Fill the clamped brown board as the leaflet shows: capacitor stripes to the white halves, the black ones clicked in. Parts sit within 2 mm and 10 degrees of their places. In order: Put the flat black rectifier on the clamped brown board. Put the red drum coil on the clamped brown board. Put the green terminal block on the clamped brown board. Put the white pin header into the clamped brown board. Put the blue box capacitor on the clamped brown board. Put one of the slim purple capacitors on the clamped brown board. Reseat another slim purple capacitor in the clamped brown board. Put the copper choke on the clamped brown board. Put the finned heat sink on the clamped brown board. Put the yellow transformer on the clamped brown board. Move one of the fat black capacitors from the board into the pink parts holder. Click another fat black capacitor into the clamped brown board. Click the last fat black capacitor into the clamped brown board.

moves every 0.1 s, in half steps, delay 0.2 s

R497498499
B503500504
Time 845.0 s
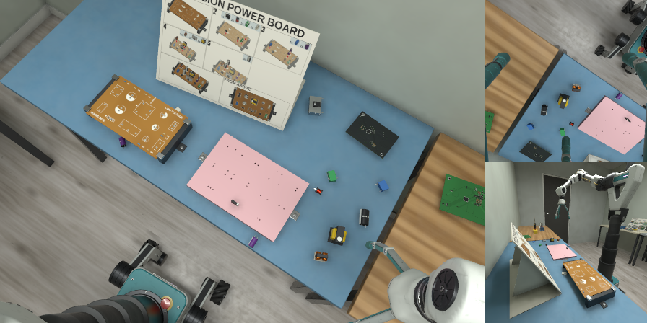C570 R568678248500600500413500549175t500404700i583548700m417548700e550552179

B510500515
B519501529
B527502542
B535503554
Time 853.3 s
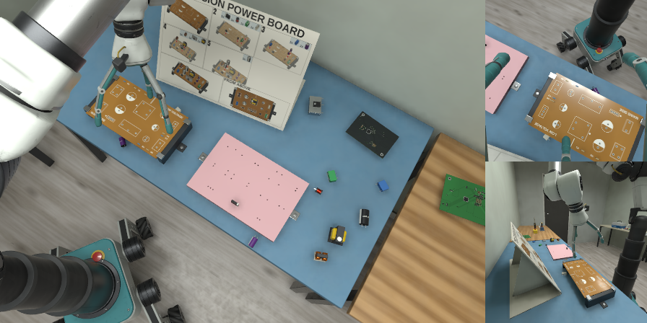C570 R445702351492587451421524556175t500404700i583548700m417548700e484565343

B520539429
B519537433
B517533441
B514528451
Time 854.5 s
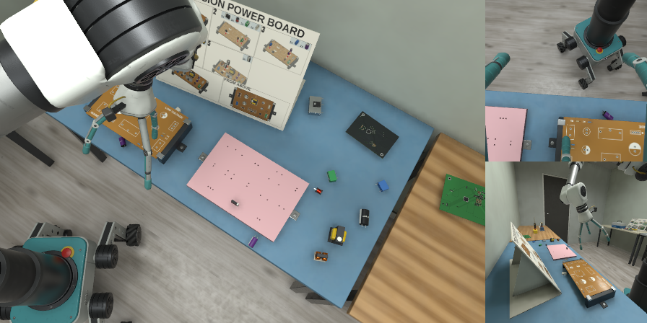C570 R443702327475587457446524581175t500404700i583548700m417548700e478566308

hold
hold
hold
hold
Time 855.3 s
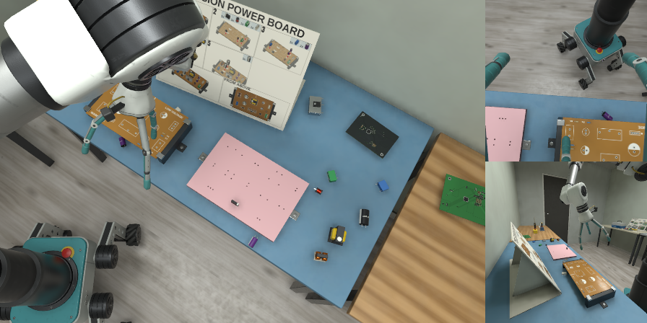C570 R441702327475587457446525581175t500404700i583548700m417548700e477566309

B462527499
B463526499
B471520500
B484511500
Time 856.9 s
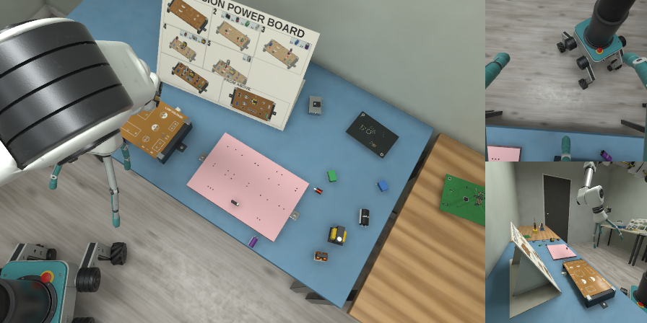C570 R427702307476587457446524581175t500404700i583548700m417548700e463566288

R489468523501570526500
R484466527506592535500e549530375
R479476530510600540500e531512394
R475486532516604539500e516490413
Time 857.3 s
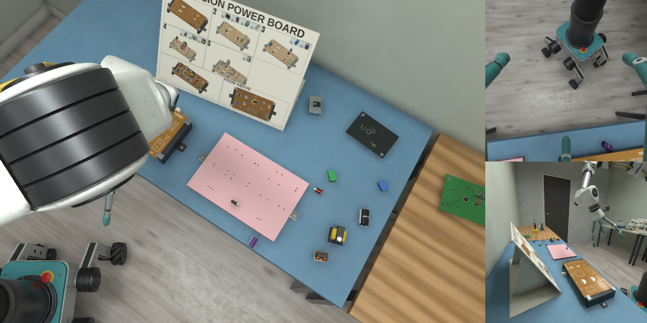C570 R424698311453583470473519594175t500404700i583548700m417548700e470569274

R473494533519604535500e510488420
R477498526522596527500e509494422
R481502520521584521500e509506427
R481504516521576516500e509516427
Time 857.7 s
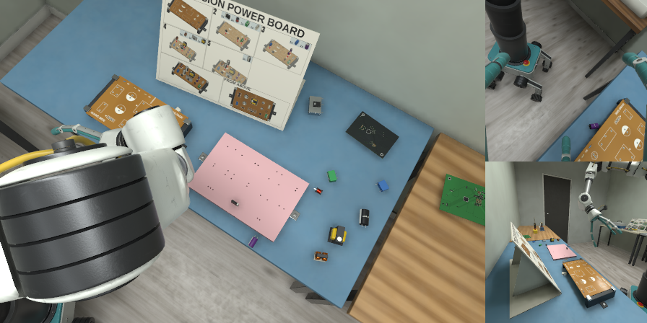C570 R419695320430570515530509595175t500404700i583548700m417548700e472567260

R480504514519564513500e509524431
R480504509518556509500e508528438
R480502509516550506500e506536444
R477502509516548506500e506536457
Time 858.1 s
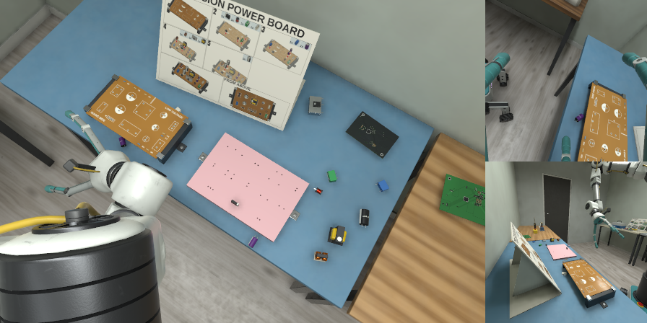C570 R416695326437559551565503576175t500404700i583548700m417548700e473570248

R474506510518548505500e508546479
R475510512517550503500
R476516516518552500500
R476520516517554499500
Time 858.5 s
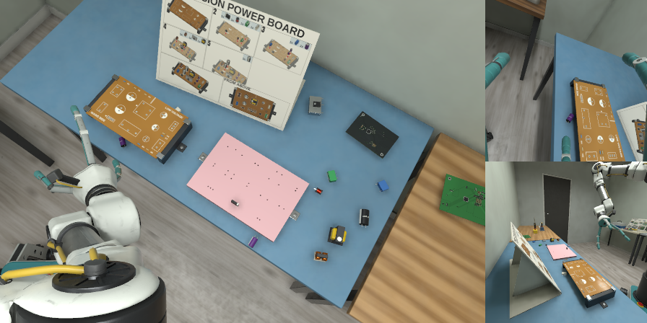C570 R413695329453550573584499554175t500404700i583548700m417548700e475578243

R474542519519558498500
R471570523521566497500
R468594526524570495500
R466612527525570492500
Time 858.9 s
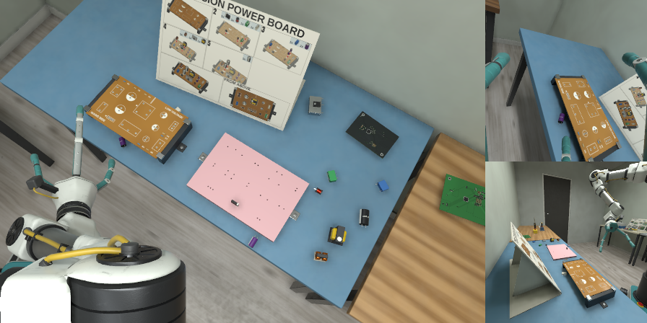C570 R411701334481540590597495522175t500404700i583548700m417548700e476599251

R466620525523568491500
R471618518518554491500e400698555
R479612512513538494500e408646535
R486608509508524494500e422608522
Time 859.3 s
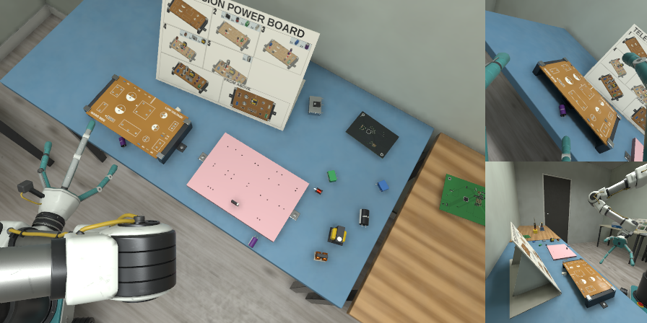C570 R408721339519527594598491483175t500404700i583548700m417548700e462641264

R490608507505520496500e424592512
R490608507505518496500e422586508
R490600507504518498500e421576507
R493568503
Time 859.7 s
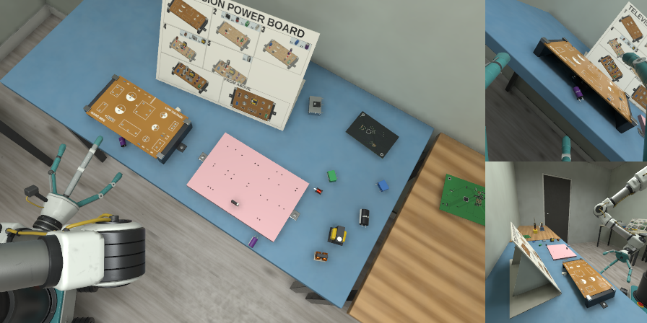C570 R408740341533522592594488469175t500404700i583548700m417548700e448659267

R496532502500506500500
R499510498
hold
hold
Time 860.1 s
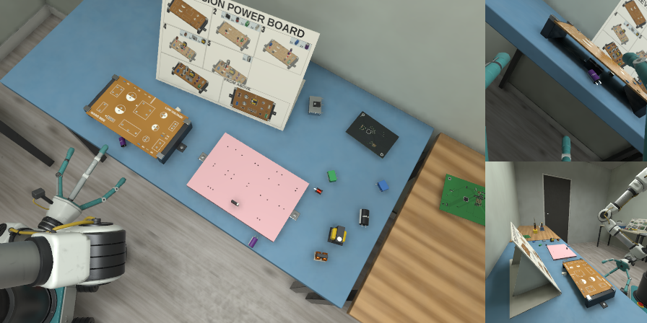C570 R407749341538521590593488464175t500404700i583548700m417548700e440666268

Rt500505499i496498499m504498499
Rt500512502i488493503m512493503
Rt500529507i475486507m525486507
Rt500529505i475486505m525485505
Rt500529504i475485504m525485504
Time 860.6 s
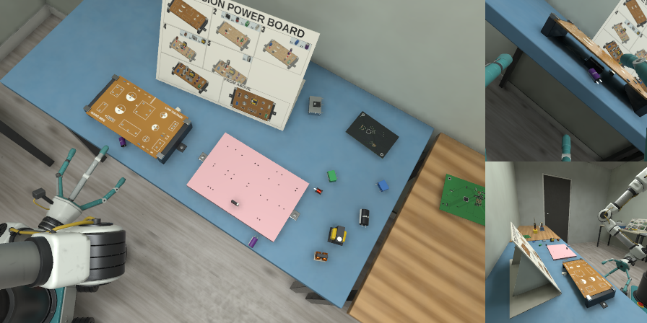C570 R407749341537521590593488464162t500413701i575544701m425544701e440666268

Rt500529501i475485501m525486501
Rt500529499i478487499m522487499
Rt500529497i484491498m516491498
Rt500528495i489494497m511494497
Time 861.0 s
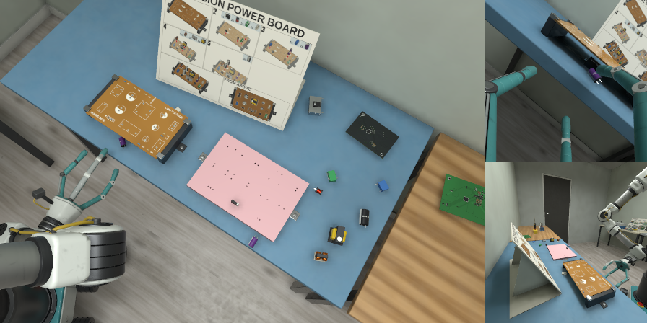C570 R407749341537521590593488464093t500448706i546527706m454526706e440666268

Rt500527493i491495496m509495496
Rt500527491i492495496m508495496
Rt500526490i494497497m506496497
Rt500525488
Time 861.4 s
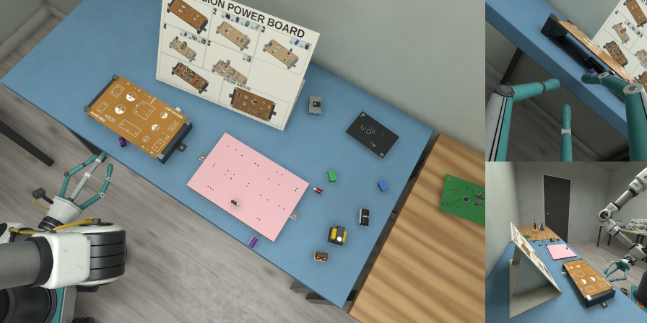C570 R407749341537521590593488464032t500491699i526515702m475515702e441666268

R499488498t500524486
R507446497496496502500t500523485
R523398493493492503500t500521484
R549370486484482508500t500520482e626360486
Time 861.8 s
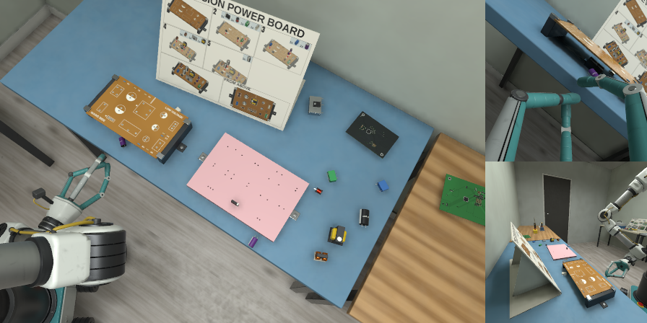C570 R407749341537521590593488464034t500521686i522513700m479512700e441666268

R576370479477472511500t500517482e643312474
R602404471467460514500t500512485
R621440466459452515500
R635468462451448513500
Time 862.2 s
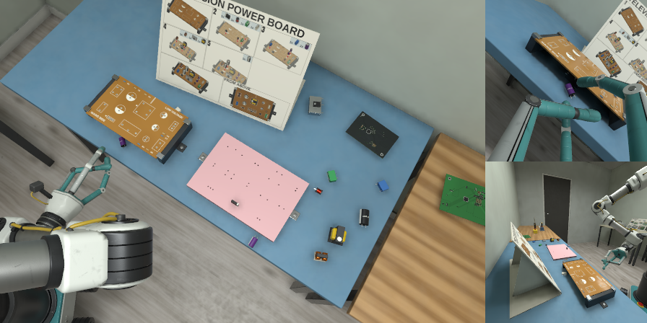C570 R416729339525533591597490477054t500550660i521513700m479512700e465635264

R643482460445446511500t500500499
R638486460446446508500
R631488464447448505500
R619490470452454501500
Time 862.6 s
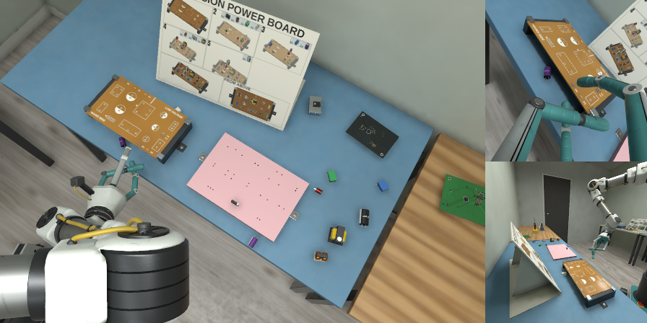C570 R437725333495559580599495510056t500554654i521513700m479512700e476597250

R593492476462464498500
R573498481471476494500
R549498486480482494500
R533496491482484495500e499524465
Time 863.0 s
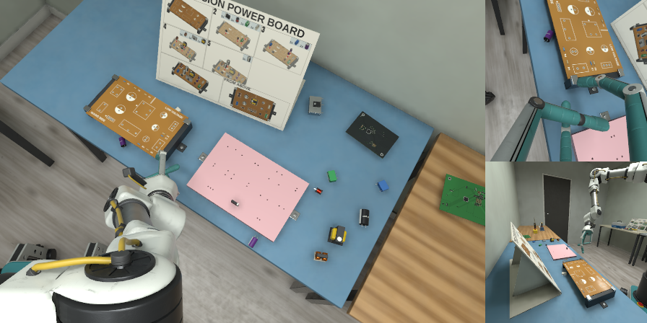C570 R456725327475577559593503536056t500553654i521513700m479512700e476585243

R526494494486484498500e500524478
R521490497487484502500
R521496497485484501500
R544494490478478495500
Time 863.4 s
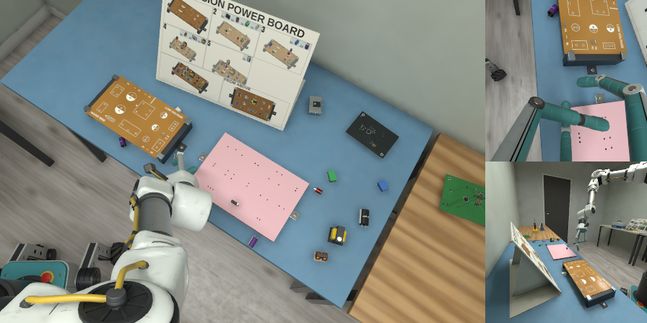C570 R464725324473584548590504544056t500553654i521513700m479512700e475587238

R581492484466464490500
R615492476454452482500
R634492474448444479500
R637498472445442473500
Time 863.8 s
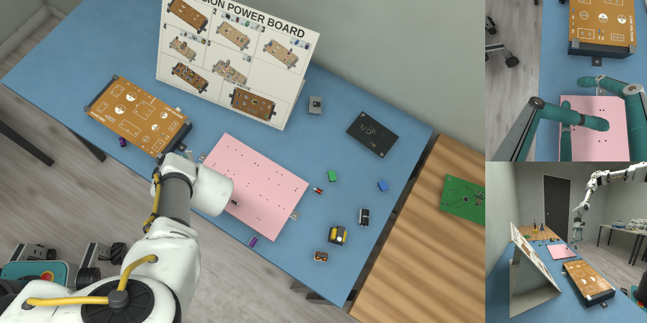C570 R474725321470591530582508557056t500553654i521513700m479512700e476590242

R631508468450444469500
R607516473458452472500
R567512481473470480500
hold
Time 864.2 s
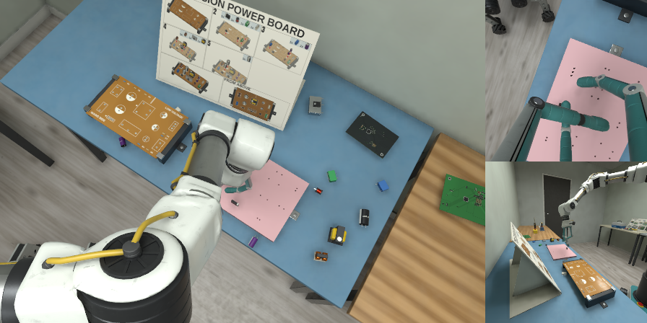C570 R499727313481598492561518577056t500553654i521513700m479512700e476599256

hold
hold
hold
R494512487510500493500
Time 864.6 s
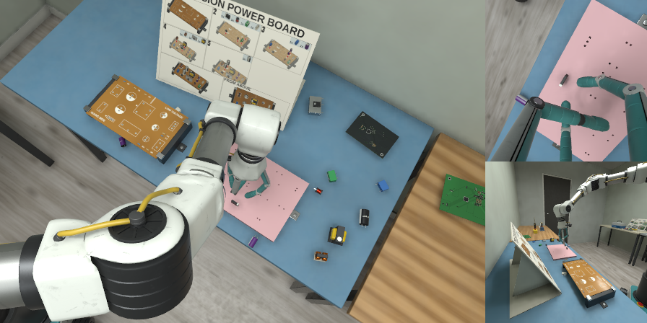C570 R505728311488598482554521581056t500553654i521513700m479512700e475601259

R489524477520500486500
R484532466528500480500
R480532467529500482500
R479532475521502488500
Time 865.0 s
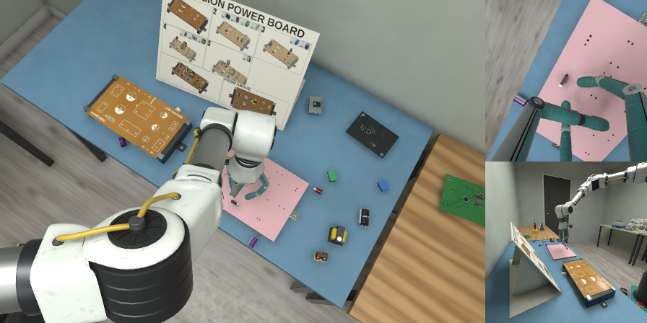C570 R505731309493599489555513582056t500553654i521513700m479512700e476597253

R483530484
R489522490
hold
R496500497
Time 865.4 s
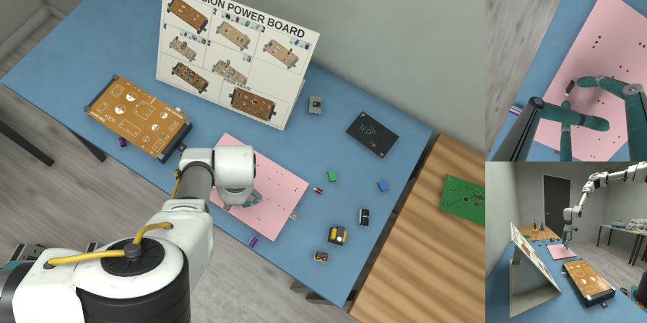C570 R503737306500600500556500583056t500553654i521513700m479512700e476595250

hold
hold
hold
hold
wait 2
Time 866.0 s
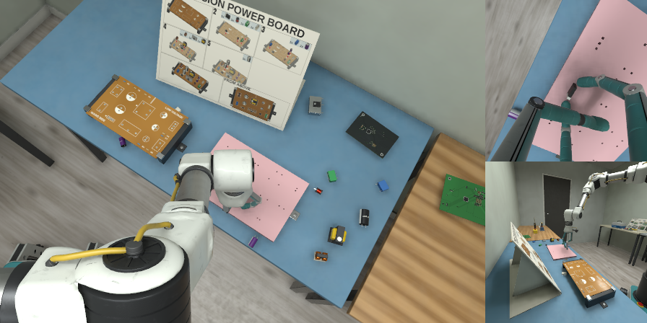C570 R503738306500600500556500583056t500553654i521513700m479512700e476595250

Ri497498500m504498500
hold
Ri497498500
Ri497498500m504498500
Ri497498500m504498500
Ri496498500m504498500
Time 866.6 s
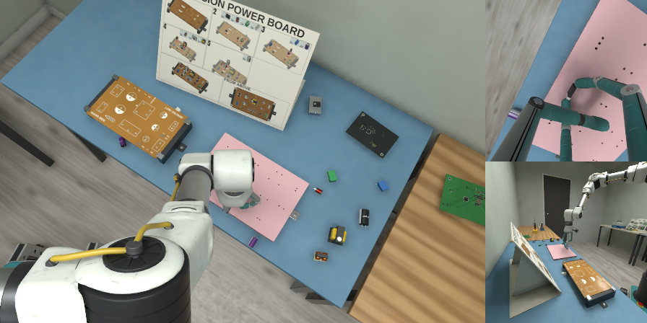C570 R503738306500600500556500583050t500553654i518510700m483510700e476595250

Ri496498500m504498499
Ri495498500m506498499
Ri494498499m506498498
Ri493498498m507499498
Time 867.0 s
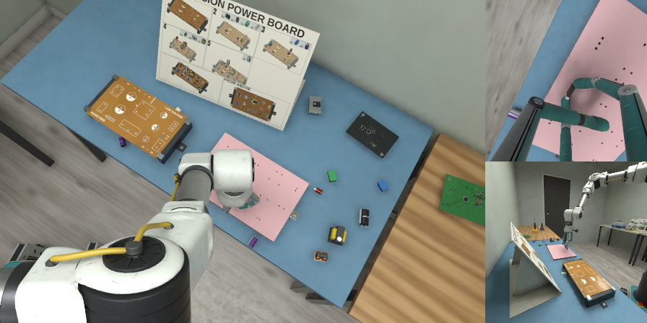C570 R503738306500600500556500583047t500553654i517509701m485508700e476595250

Ri493499498
Ri492499498m507500498
hold
R497494499
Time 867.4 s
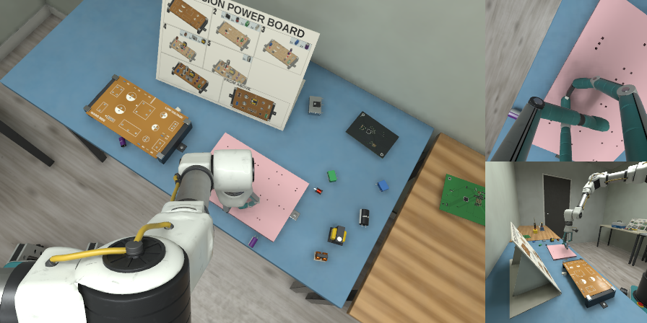C570 R503738306500600500556500583046t500553654i516508700m485508700e476595250

R497488499
R497480499
R496474497
R496468497
